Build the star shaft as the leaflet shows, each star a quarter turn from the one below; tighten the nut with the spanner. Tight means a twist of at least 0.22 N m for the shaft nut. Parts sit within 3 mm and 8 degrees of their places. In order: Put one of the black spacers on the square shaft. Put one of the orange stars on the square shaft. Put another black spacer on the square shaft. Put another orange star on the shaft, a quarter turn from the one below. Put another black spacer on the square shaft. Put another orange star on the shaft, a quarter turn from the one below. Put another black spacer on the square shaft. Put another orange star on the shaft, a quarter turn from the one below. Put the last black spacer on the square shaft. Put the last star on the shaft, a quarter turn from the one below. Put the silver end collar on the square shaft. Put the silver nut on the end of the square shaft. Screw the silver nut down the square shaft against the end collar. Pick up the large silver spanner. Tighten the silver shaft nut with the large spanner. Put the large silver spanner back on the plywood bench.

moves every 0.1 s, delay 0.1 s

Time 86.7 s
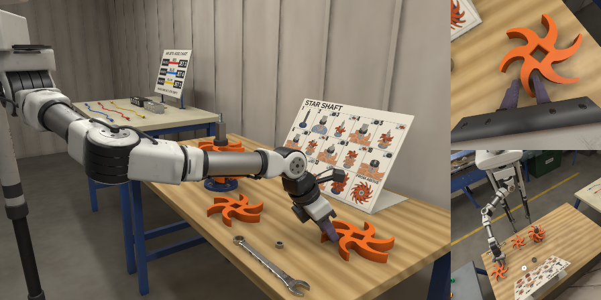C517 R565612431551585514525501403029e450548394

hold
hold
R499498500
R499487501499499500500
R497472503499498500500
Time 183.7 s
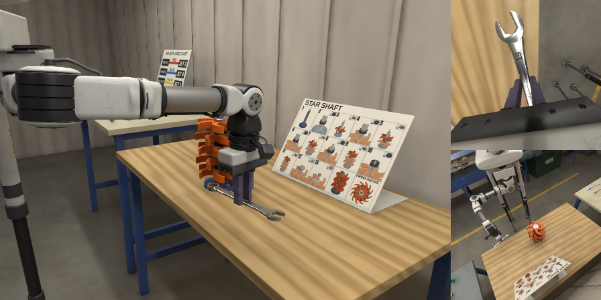C517 R512589424499600500425500434019e435520377

R524530458500510499500e503520501
R521532464499509500500
R517535471500507500500
R511534483500504499500
R505530492
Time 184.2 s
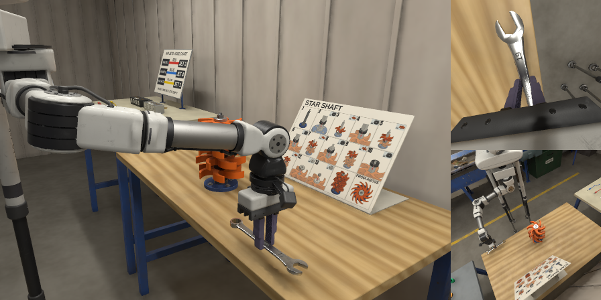C517 R523607405500600501416500446019e437532379

R502521499
R501512500499500500500
R501505500
R500501500
hold
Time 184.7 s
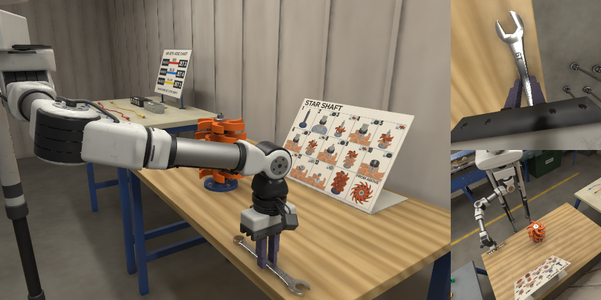C517 R523614405500600500415500447019e438535379

hold
R500500501500501500540
R500500501500501500540
R500500500500500500540
R500499500500500500538
R500500500
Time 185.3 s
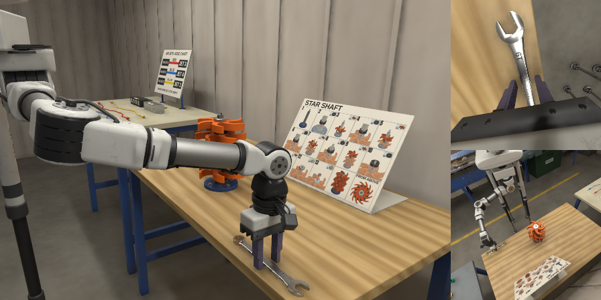C517 R523614405500600500415500447044e438535379

hold
hold
hold
R500494500
R499483500
R497471501
